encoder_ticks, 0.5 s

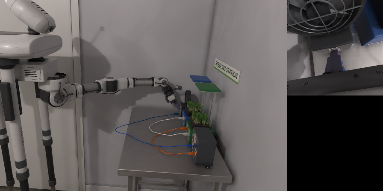R joints -50 89 88 37 -98 -57 19, 971 358 50, 58 -3 -82, -6 -100 0, 0. Torso joints 612. Camera 657 -1081 612, 4 95 -32, 100 -2 5
1481,3064,3044,2472,928,1397,2269,0,612

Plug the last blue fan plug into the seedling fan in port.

1474,3063,3045,2484,930,1399,2264,0,612
